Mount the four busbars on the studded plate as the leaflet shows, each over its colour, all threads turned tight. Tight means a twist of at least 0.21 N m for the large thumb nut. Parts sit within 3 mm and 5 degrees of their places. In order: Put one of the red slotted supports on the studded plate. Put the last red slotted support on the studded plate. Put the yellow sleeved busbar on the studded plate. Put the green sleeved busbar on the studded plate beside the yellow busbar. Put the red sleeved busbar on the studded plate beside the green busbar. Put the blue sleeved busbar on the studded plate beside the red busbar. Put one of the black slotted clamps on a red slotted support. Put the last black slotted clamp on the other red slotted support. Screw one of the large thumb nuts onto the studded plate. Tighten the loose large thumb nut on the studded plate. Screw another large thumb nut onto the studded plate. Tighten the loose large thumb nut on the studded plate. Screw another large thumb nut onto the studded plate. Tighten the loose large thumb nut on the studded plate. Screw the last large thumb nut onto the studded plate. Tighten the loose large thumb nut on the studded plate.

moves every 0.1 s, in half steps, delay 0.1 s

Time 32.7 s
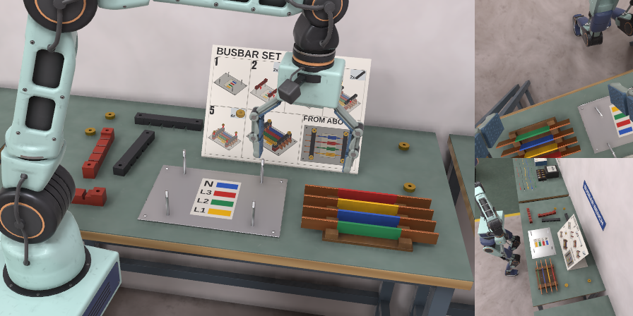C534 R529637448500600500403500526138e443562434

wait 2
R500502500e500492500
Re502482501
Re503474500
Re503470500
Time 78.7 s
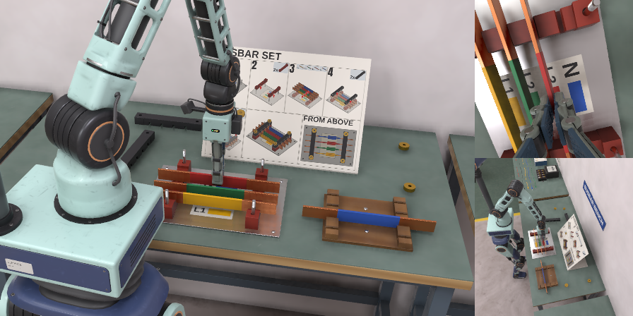C534 R494704531500600499516501599004e473557497

R500508500
R500506500
hold
hold
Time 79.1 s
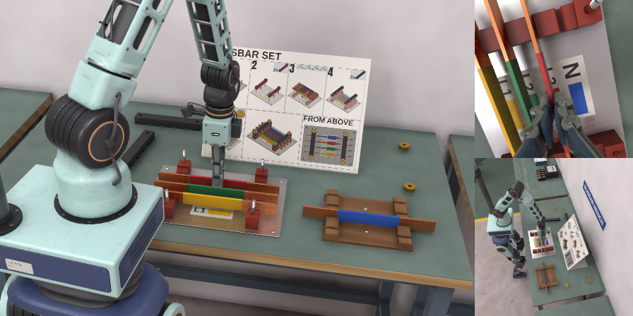C534 R494706531500600499516501599004e474557498

R500498500
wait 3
R500500500500500500512
hold
hold
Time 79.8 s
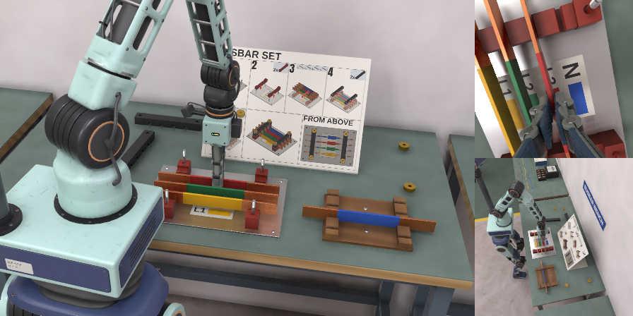C534 R494706531500600499516501599016e474557498

hold
R500492500
R500470500
R507454497
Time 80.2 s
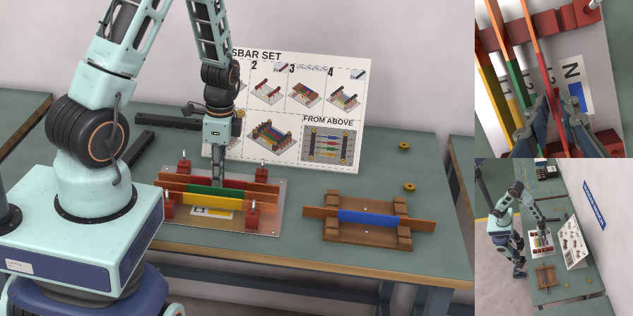C534 R494703532500600499516501599018e473556496

R523452492
R548462484500500500504
R579476475
R605486466
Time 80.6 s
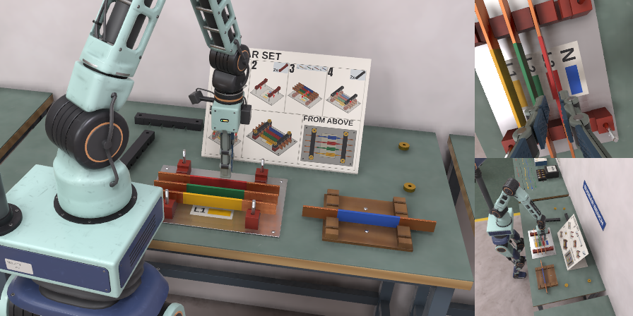C534 R504695528500600499516500599022e473553489

R615496461
R617500462
R615500461501500498500
R615500461e554526475
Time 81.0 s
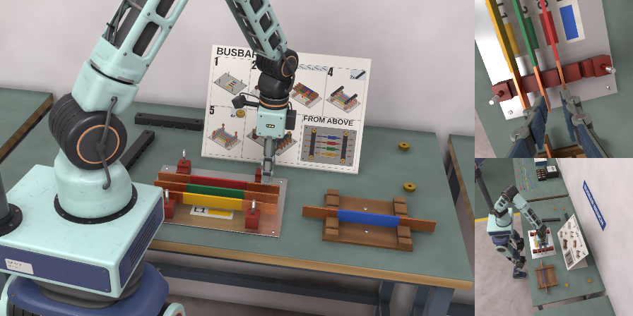C534 R529694520500600500516500599022e485557484

R618500461e557532474
R617502462e557536479
R617500462e555540480
R612500462
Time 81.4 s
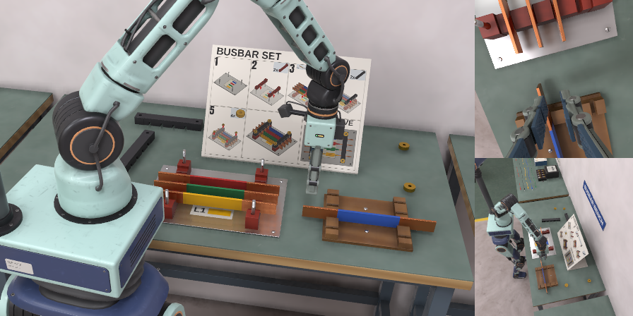C534 R554694511500600500516500599022e498565479

R606502464
R592504469
R579506475
R557510481
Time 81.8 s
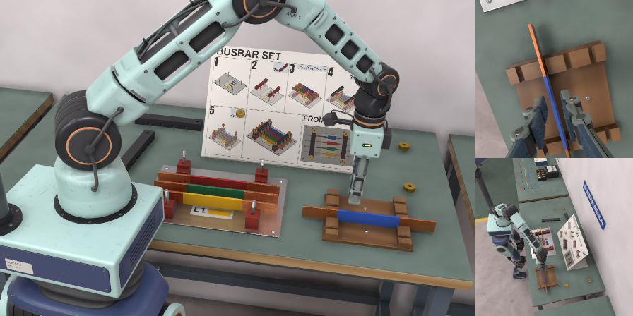C534 R575695504500600500516500599022e508576476

R536514486
R521516495
R508510499
R503504500
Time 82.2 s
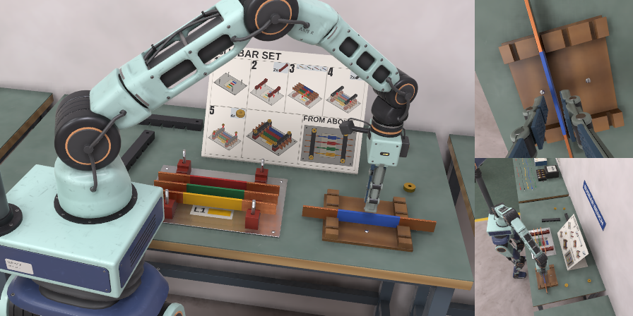C534 R580697502500600500516500599022e511580476

hold
hold
hold
R497522500
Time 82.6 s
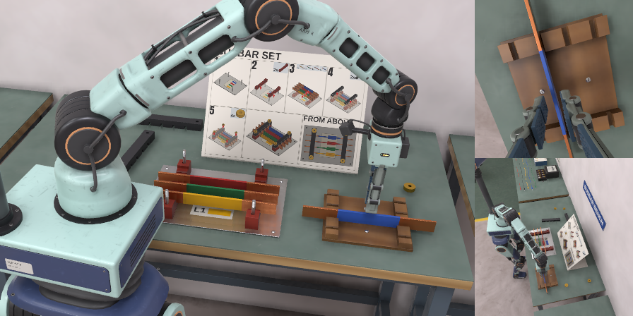C534 R580698502500600500516500599022e511580476

R497542500
R498548499
R500532500
R498518499
